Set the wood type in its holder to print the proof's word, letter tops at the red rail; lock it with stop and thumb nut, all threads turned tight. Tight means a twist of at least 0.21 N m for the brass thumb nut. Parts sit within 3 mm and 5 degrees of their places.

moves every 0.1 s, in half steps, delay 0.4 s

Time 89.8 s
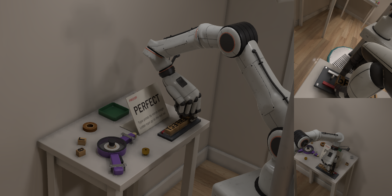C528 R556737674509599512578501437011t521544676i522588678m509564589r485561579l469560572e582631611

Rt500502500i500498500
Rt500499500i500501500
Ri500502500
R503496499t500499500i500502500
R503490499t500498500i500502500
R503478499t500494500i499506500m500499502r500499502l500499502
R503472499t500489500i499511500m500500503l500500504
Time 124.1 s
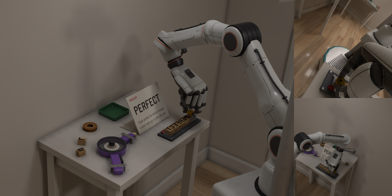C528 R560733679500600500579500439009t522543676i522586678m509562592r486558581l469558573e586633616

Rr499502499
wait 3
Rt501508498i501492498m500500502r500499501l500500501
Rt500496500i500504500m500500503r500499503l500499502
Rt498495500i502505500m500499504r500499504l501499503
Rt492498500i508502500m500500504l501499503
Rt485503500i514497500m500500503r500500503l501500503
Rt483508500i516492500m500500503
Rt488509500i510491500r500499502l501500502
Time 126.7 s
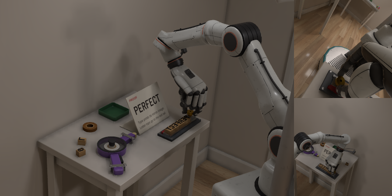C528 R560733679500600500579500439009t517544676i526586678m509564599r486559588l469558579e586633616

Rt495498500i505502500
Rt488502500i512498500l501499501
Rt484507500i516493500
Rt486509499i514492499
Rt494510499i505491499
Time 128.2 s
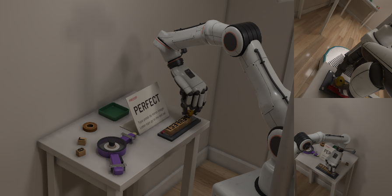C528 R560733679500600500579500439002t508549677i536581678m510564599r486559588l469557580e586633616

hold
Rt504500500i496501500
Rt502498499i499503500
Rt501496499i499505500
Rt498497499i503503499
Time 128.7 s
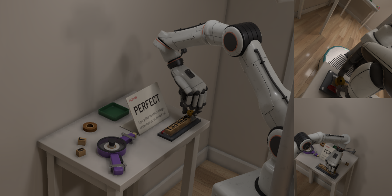C528 R560733679500600500579500439010t519543677i525586678m510564599r486559588l469557580e586633616

Rt491500500i509500500
Rt485505500i515495500
Rt484509500i515492500
Rt490510500i509491500
Rt500511500i500490499
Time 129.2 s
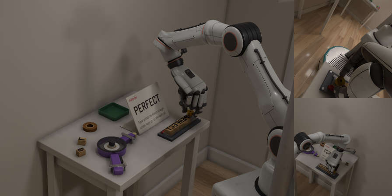C528 R560733679500600500579500439016t520539676i524590677m510564599r486559588l469557580e586633616

Rt509514499i493486497
Rt512514498i492485495
Rt513509499i494490496
Rt514508499
Rt515509498i494490495
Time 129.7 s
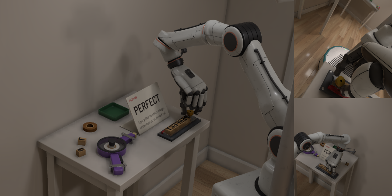C528 R560733679500600500579500439000t504551676i540579677m510564599r486559588l469557580e586633616

Rt514510497i493489495
Rt515511496i492489494
Rt515513495i493488494
Rt514514495i494487494
Rt513516495i496486495
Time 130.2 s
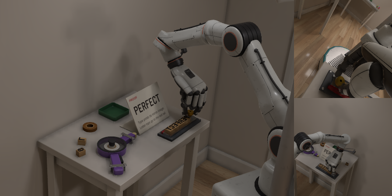C528 R560733679500600500579500439003t509548677i536581678m510564599r486559588l469557580e586633616

Ri497485495
Rt503499500i497502500
Rt501496500i499505500
Rt499496500i501504500
Rt494498500i507502500
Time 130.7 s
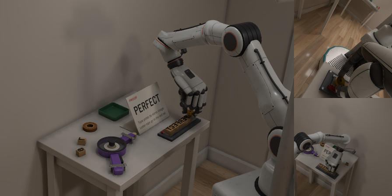C528 R560734678500600500579500439010t519543677i524586678m510564599r486559588l469557580e586633616

Rt487503500i513497500
Rt483508500i516493500
Rt487510499i512491499
Rt497510499i504490499
Rt507512498i496488497
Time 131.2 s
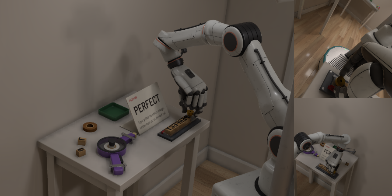C528 R560733679500600500579500439016t517539677i527590678m510564599r486559588l469557580e586633616

Rt512514498i492485496
Rt513509500i493489497
Rt513509499i494490496
Rt514509498i494490495
Rt514510497i493490495
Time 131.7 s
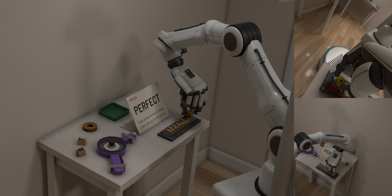C528 R560733679500600500579500439000t505551676i539578677m510564599r486559588l469557580e586633616

Rt515511497i493489495
Rt515512496i492488495
Rt515514495i493487494
Rt514515495i494486494
Rt512517495
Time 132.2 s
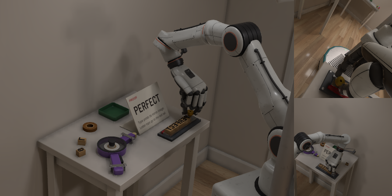C528 R560733679500600500579500439004t509547676i534582678m510564599r486559588l469557580e586633616

Rt503500500i497501500
Rt500497500i499504500
Rt499496500i500505500
Rt496497499i504503499
Rt489501499i510499500
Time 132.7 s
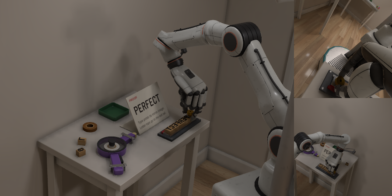C528 R560733678500600500579500439010t522543677i523586678m510564599r486559588l469557580e586633616

Rt484506500i515494500
R501500498t485509500i515491500
Rt493510500i508491500
Rt503512499i499489498
Rt510514498i492486496
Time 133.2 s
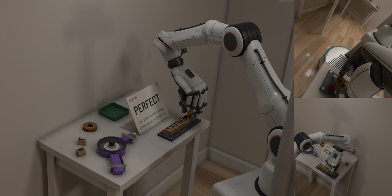C528 R560733679500600500579500439015t514540676i530590678m510564599r486559588l469557580e586633616

Rt512514498i492486495
Rt513509499i493489496
Rt514509499i494489496
Rt515509498i494489495
Rt515511497i493489495
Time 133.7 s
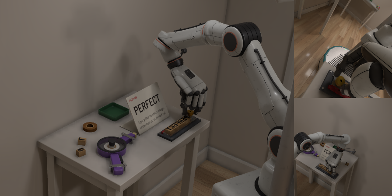C528 R560734679500600500579500439000t505551676i538579678m510564599r486559588l469557580e586633616

Rt514512496i492488494
Rt514514495i493487494
Rt512515495i494486494
Rt511516495
Ri498485495
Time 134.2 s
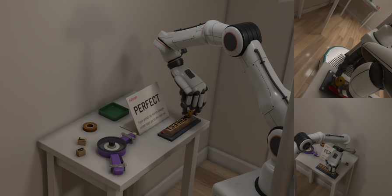C528 R560733679500600500579500439006t512546677i533583678m510564599r486559588l469557580e586633616

Rt501498499i498502500
Rt500495499i500505500
Rt497496500i502505500
Rt492499500i508502500
Rt485504500i514496500
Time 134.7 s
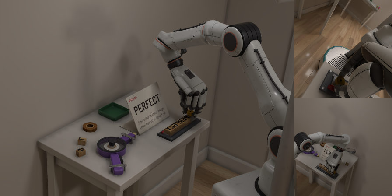C528 R560734678500600500579500439010t522543677i522586678m510564599r486559588l469557580e586633616

Rt484509500i516492500
Rt489509500i511491500
Rt499511499i502490498
Rt508513498i494487496
Rt512514498i492485495
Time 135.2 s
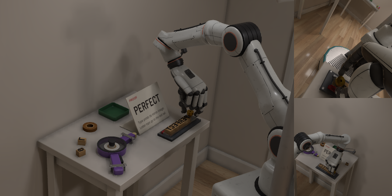C528 R560734679500600500579500439013t510542676i534588678m510564599r486559588l469557580e586633616

Rt513509500i493489497
Rt513508499i494490496
Rt513509498i493490495
Rt513510497i493489495
Rt514511496i493489495
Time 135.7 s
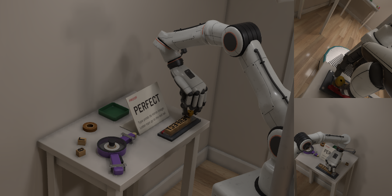C528 R560734679500600500579500439000t505551676i538579677m510564599r486559588l469557580e586633616

Rt514513496i493488495
Rt514514495i494487494
Rt512516495i495486495
Rt510517495i497485495
Rt503499500i497501500
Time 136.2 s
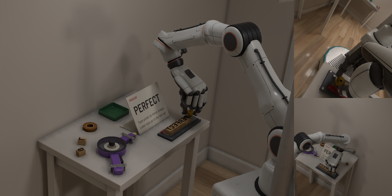C528 R560733679500600500579500439007t512546677i531584678m510564599r486559588l469557580e586633616

Rt501496500i499504500
Rt500496499i501505499
Rt495498499i505503499
Rt488502500i512499500
Rt483507500i516493500
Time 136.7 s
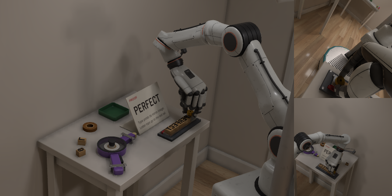C528 R560734679500600500579500439012t521542677i522587678m510564599r486559588l469557580e586633616

Rt485509500i514491500
Rt494510499i505490499
Rt505512499i497488498
Rt512515498i492485496
Rt514509500i493489497
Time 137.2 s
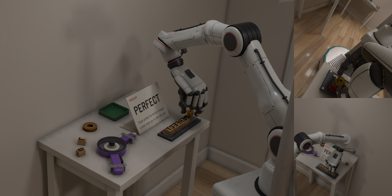C528 R560734679500600500579500439010t506543676i537586677m510564599r486559588l469557580e586633616

Rt513508499
Rt513509499i494490496
Rt513510497i493489495
Rt514511496i493489494
Rt515512496i493488494
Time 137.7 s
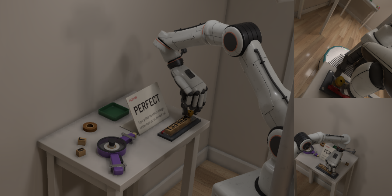C528 R560733679500600500579500439000t506551677i537579678m510564599r486559588l469557580e586633616

Rt515513495i494487494
Rt514515495i494486494
Ri496485495
Rt505500500i496501500
Rt502497500i498503500
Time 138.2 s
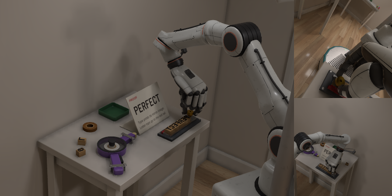C528 R560734679500600500579500439007t513545676i530584678m510564599r486559588l469557580e586633616

Rt501496500i500504500
Rt498497500i503503500
Rt491500500i509500500
Rt485505500i515496500
Rt484509500i515492500
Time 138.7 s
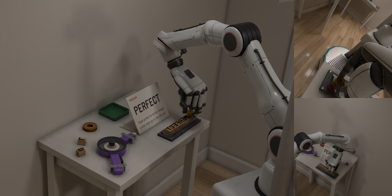C528 R560734679500600500579500439014t520541677i522589678m510564599r486559588l469557580e586633616

Rt490510499i509491499
Rt501511499i500489498
Rt510514498i494486496
Rt512514498i492485495
Rt513509499i494489496
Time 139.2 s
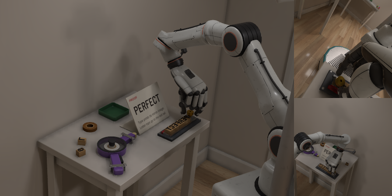C528 R560734679500600500579500439007t504545677i540585678m510564599r486559588l469557580e586633616

Rt513508499i494490496
Rt514509498i493490495
Rt515510497i493490495
Rt515511496i492489494
Rt515513496i493488495
